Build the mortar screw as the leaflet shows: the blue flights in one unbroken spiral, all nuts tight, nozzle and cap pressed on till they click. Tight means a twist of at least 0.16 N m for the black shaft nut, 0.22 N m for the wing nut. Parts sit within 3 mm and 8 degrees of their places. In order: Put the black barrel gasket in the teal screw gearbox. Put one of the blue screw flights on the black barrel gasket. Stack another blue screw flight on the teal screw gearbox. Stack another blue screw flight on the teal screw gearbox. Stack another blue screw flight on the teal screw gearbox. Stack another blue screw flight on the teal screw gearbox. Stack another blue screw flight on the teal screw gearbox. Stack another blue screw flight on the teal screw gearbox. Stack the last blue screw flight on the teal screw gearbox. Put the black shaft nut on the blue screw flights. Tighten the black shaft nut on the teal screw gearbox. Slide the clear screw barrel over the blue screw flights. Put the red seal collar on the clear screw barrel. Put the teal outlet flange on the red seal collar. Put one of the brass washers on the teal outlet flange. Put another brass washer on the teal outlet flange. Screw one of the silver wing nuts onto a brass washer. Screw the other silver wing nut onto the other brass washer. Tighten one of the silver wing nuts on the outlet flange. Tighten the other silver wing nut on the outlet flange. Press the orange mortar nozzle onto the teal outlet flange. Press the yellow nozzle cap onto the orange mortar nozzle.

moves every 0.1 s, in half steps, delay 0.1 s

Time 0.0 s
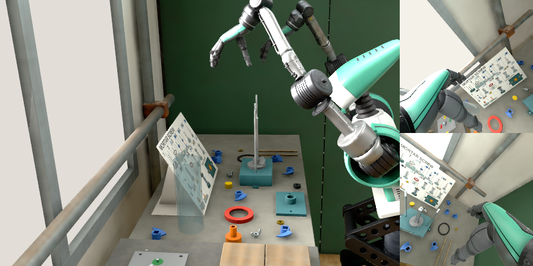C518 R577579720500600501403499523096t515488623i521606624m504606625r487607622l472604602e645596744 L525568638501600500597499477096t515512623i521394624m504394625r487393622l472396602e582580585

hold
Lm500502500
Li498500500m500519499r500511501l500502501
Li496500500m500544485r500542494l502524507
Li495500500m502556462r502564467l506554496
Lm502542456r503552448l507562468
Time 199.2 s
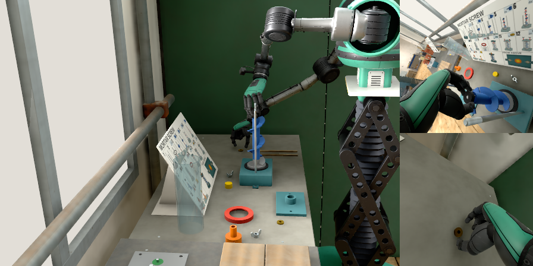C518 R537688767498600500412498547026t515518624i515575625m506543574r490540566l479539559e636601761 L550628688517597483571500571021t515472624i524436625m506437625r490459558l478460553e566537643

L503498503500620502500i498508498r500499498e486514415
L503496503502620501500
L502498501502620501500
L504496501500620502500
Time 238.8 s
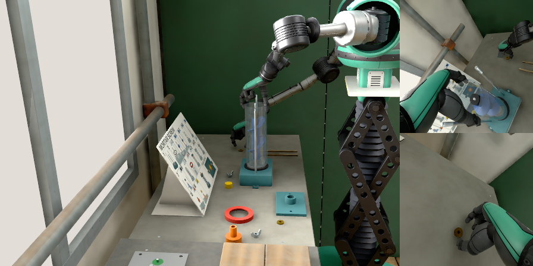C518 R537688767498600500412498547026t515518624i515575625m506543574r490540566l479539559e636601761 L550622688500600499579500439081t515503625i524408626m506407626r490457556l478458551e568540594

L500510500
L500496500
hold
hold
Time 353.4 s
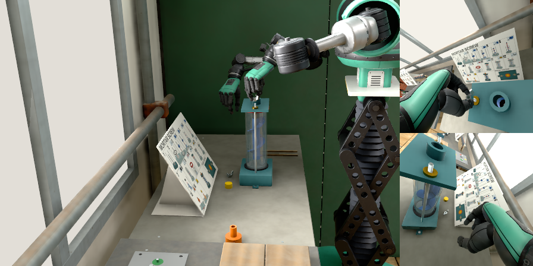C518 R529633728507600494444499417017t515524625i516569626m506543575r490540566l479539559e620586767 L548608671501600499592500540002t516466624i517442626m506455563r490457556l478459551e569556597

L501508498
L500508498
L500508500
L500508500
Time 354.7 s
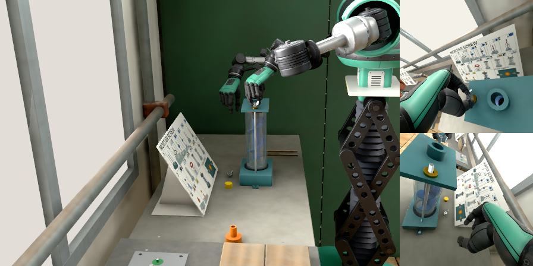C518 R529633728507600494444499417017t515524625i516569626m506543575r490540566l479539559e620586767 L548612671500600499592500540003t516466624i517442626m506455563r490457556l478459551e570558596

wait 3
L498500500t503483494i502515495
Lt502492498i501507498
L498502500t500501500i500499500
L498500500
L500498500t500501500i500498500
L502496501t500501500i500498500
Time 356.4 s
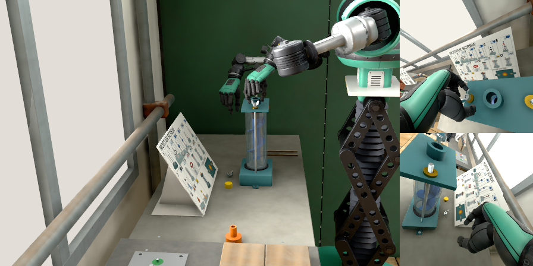C518 R529633728507600494444499417017t515524625i516569626m506543575r490540566l479539559e620586767 L550610675501600500592499540023t515480625i515427626m506457572r490461562l479461556e568559600

L537498518r500500502l500500502e487474524
L541500499i500504499r500500502e492472510
L539500483i500505499e496472493
L530498469i500506499r500499501e501468477
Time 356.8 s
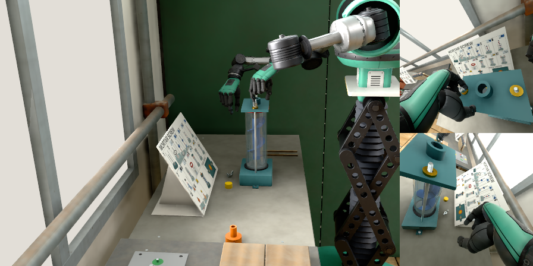C518 R529633728507600494444499417017t515524625i516569626m506543575r490540566l479539559e620587767 L556610679500600500592500540025t515480625i515423626m506456574r490461565l478461559e566554605

L513500458i500505499e504462466
L492500457e508462463
L477500462i499500500e510474463
L464500478i499497501
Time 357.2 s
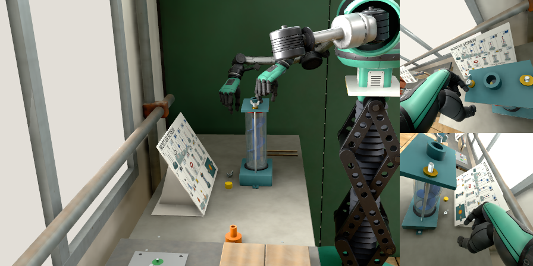C518 R529633729507600494444499417017t515524625i516569626m506543575r490540566l479539559e620586768 L559610672500600500592500540021t515480625i516431624m506456574r490460566l478461559e566547599

L457502493i499495501
L458502512i499494501
L467500528i499494501
L485500540i499494501
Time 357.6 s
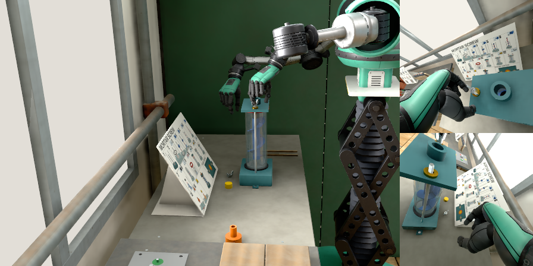C518 R529633728507600494444499417017t515524625i516569626m506543575r490540566l479539559e620587767 L552610669501600500592499540022t515480625i515430625m506456574r490460566l478461559e567545597

L500500543
L519500539
L533498527500502500500
L542498511i501504499e496496517
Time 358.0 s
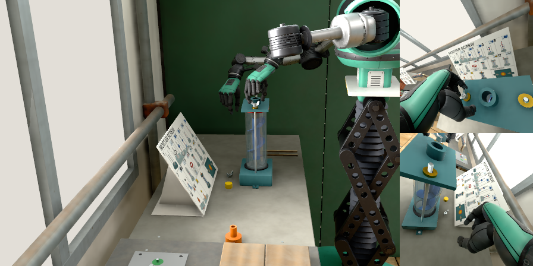C518 R529633728507600494444499417017t515524625i516569626m506543575r490540566l479539559e620586767 L552611678501600500592499540026t515480625i514421626m506456574r490460566l478461559e565547606

L541500492i502506499e499486504
L536500477i501507499e501476487
L525498466i501507499e505476476
L507500457i500506499
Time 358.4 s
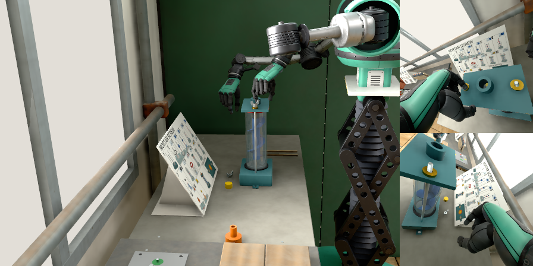C518 R529633729507600494444499417017t515524625i516569626m506543575r490540566l479539559e620586767 L558610677501600500592499539025t515480625i516424625m506456574r490460566l478461559e565544606

L488502458
L470498468i499500500
L461500480i499497501
L457502500i499495501
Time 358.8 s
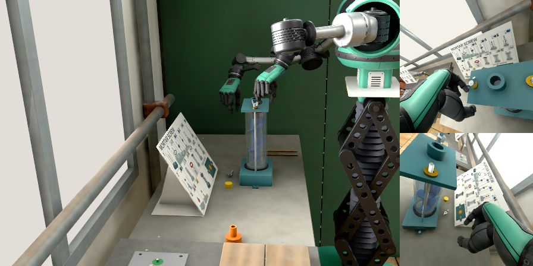C518 R529633729507600494444499417017t515524625i516569626m506543575r490540566l479539559e620587768 L557610670501600500592499539020t515480625i516433624m506456574r490460566l478461559e567542598

L459502518i499493502
L473500535i499493501
L490500543i499494501
L508500541e488498546
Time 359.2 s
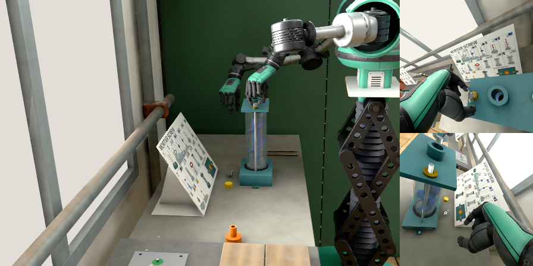C518 R529633728507600494444499417017t515524625i516569626m506543575r490540566l479539559e620587768 L550611672501600500592499540023t515480625i515427626m506456574r490460566l478461559e566543600

L523500536
L536498521i501502500
L544500504i501504500
L540500487i501506499
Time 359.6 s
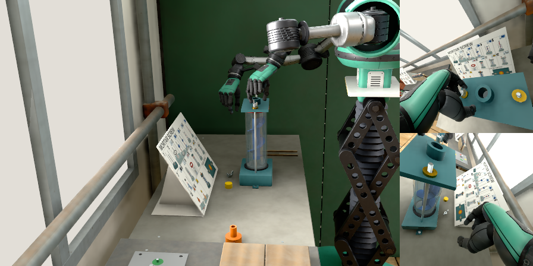C518 R529633728507600494444499417017t515524625i516569626m506543575r490540566l479539559e620587768 L553611679501600500592499540026t515480625i514421626m506456574r490460566l478461559e564543607

L533500472i501507499
L518500461i501508499
L502500456i500505499
L481500461
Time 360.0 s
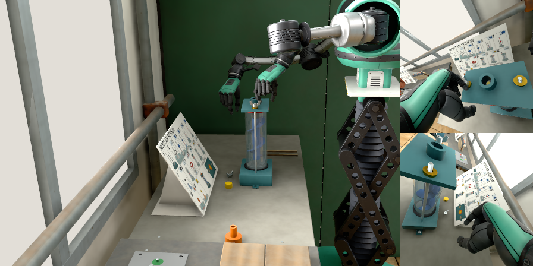C518 R529633729507600494444499417017t515524625i516569626m506543575r490540566l479539559e620587768 L559611673501600500592499539022t515480625i516429625m506456574r490460566l478461559e566543601

L467500471i499499500
L458500489i498497501e505492487
L456502506i498495501e499490502
L463502525i499493501
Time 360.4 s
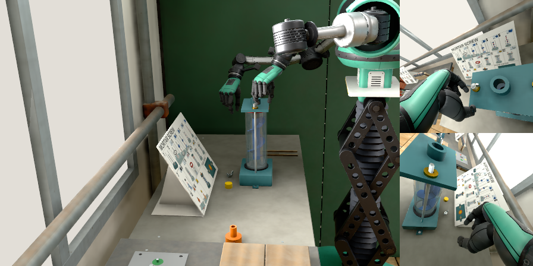C518 R529633728507600494444499417017t515524625i516569626m506543575r490540566l479539559e620586768 L553611669501600500592499539021t515480625i515432625m506456574r490460566l478461559e567542597

L476502538i499494501
L496500544i500494501
L514498542
L530498530i501500500
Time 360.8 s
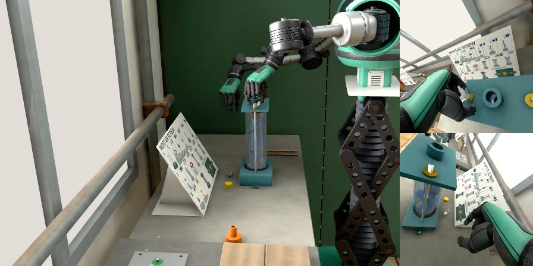C518 R529633728507600494444499417017t515524625i516569626m506543575r490540566l479539559e620586767 L549611675501600499592499540024t515480625i514424626m507456574r490460566l478461559e565542603

L540500515i501503500
L542500496i501505499
L539500481i501507499e502496491
L527500467i501507499
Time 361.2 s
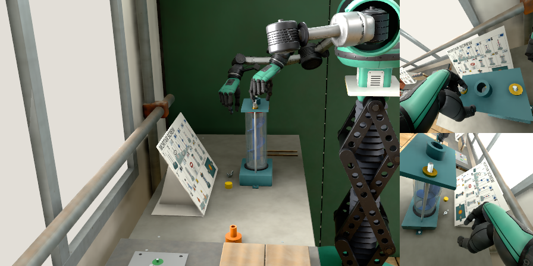C518 R529633729507600494444499417017t515524625i516569626m506543575r490540566l479539559e620586767 L556611679501600500592499539026t515480625i515421626m506456574r490460566l478461559e564544607

L513500460i500507499
L492498459
L477500462
L464502476i499498501
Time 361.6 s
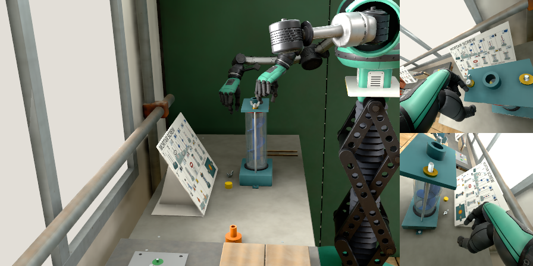C518 R529633729507600494444499417017t515524625i516569626m506543575r490540566l479539559e620587768 L559611672501600500592499539021t515480625i516431624m506456574r490460566l478461559e566543600

L455502494i499495501
L458502514i499493501
L466500529i499491501
L477500534i499490501
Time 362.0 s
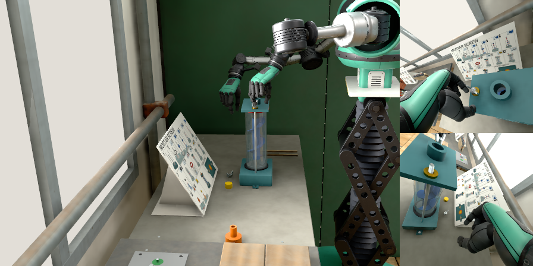C518 R529633728507600494444499417017t515524625i516569626m506543575r490540566l479539559e620587768 L552611669501600500592499540020t515480625i515434624m506456574r490460566l478461559e567542598

L485498532i499490501
L486498528i500490501
Li500491501
hold
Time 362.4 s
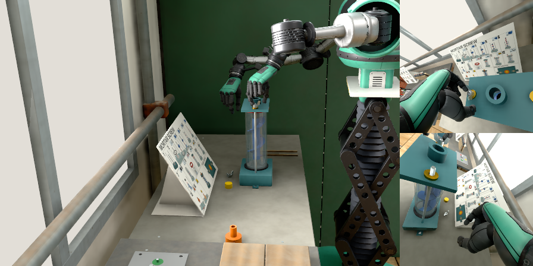C518 R530632727506600495444499417017t515524625i516569626m506543575r490540566l479539559e620587767 L551611672502600499591499541022t515480625i514429625m507456574r490460566l478461559e566543601

Li501491501
hold
L488498519
Li503498501
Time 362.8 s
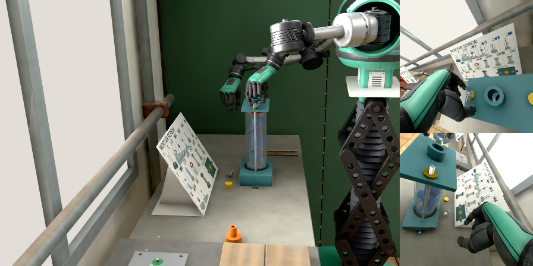C518 R530633728507600495444499417017t515524625i516569626m506543575r490540566l479539559e620587768 L550611673501600499591499541025t515480625i513423626m507456574r490460566l478461559e565543602

Li503503500
Li501506500
Li499506499
L507492488e503492493
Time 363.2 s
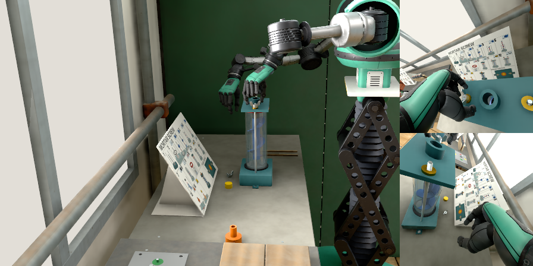C518 R529633729507600494443499418017t515524625i516569626m506543575r490540566l479539559e620587768 L549611676501600499592499540026t515480625i516422626m506456574r490460566l478461559e565543603

L515484476i499502500e506482482
L519460477t500496500i499505500e507474478
L523428484498500500500t500495499i498504499
L502406483498518500500t500489498i498512497m500500497r500500498l501499498
